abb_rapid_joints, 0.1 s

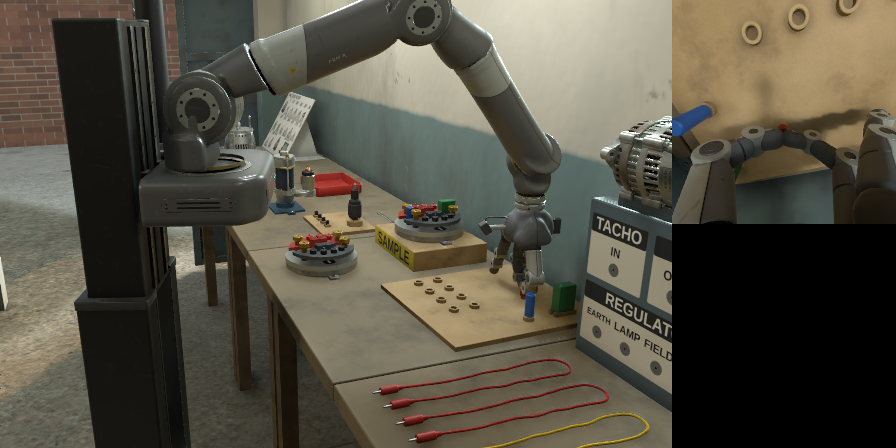R joints 1 61 19 83 -38 47 -75, 675 123 833, 0 0 -100, -2 100 0, 0, tips 0 -12 157, 30 112 167, 0 7 159, -30 116 164. Torso joints 844. Base. Camera 256 -1108 1353, 2 96 -29, 100 -3 -1
MoveAbsJ [1.2,61.0,18.5,82.7,-37.6,46.8,-75.3], vmax, fine, tool0;
g_MoveTo 0.0;
Set_thumb [0.0,-11.6,157.4];
Set_index [30.3,112.4,167.2];
Set_middle [0.0,7.3,159.4];
Set_ring [-30.3,116.0,164.5];
Set_torso [844.4];
Set_base [0.0,0.0,0.0];

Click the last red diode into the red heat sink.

MoveAbsJ [1.1,61.1,18.5,82.7,-37.6,46.8,-75.3], vmax, fine, tool0;
Set_thumb [0.0,-7.1,154.9];
Set_index [30.3,110.9,168.2];
Set_middle [0.0,-1.2,154.9];
Set_ring [-30.3,110.5,168.4];
Set_base [0.1,0.0,0.0];
